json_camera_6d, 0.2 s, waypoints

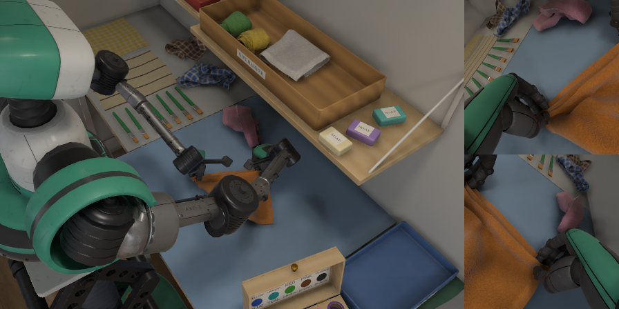R 90 56 1389, -1 66 75, -39 -69 61, 3, tips 16 42 122, 21 60 125, 4 60 124, -13 57 122, -28 59 110. L -100 68 1375, 0 67 74, 0 74 -67, 1, tips 16 -43 122, 21 -59 125, 4 -59 124, -12 -55 122, -28 -58 109. Base. Camera 1092, 1 -67 -75
{"right": {"position": [0.090, 0.056, 1.389], "rotation": [-0.922, 0.286, -0.260, -0.386, -0.692, 0.610], "gripper": 0.003, "thumb": [0.016, 0.042, 0.122], "index": [0.021, 0.060, 0.125], "middle": [0.004, 0.060, 0.124], "ring": [-0.013, 0.057, 0.122], "little": [-0.028, 0.059, 0.110]}, "left": {"position": [-0.100, 0.068, 1.375], "rotation": [1.000, 0.001, 0.003, 0.001, 0.742, -0.671], "gripper": 0.001, "thumb": [0.016, -0.043, 0.122], "index": [0.021, -0.059, 0.125], "middle": [0.004, -0.059, 0.124], "ring": [-0.012, -0.055, 0.122], "little": [-0.028, -0.058, 0.109]}, "base": [0.000, 0.000, 0.000]}

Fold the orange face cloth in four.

{"right": {"position": [0.087, 0.052, 1.373], "rotation": [-0.932, 0.266, -0.246, -0.362, -0.696, 0.621], "gripper": 0.000, "thumb": [0.016, 0.050, 0.119], "index": [0.020, 0.053, 0.122], "middle": [0.004, 0.057, 0.123], "ring": [-0.013, 0.057, 0.122], "little": [-0.028, 0.059, 0.110]}, "left": {"position": [-0.104, 0.062, 1.365], "rotation": [1.000, 0.027, -0.014, -0.030, 0.742, -0.670], "gripper": 0.000, "thumb": [0.016, -0.051, 0.119], "index": [0.020, -0.052, 0.123], "middle": [0.004, -0.057, 0.123], "ring": [-0.012, -0.055, 0.122], "little": [-0.028, -0.058, 0.109]}, "base": [0.000, 0.000, 0.000]}
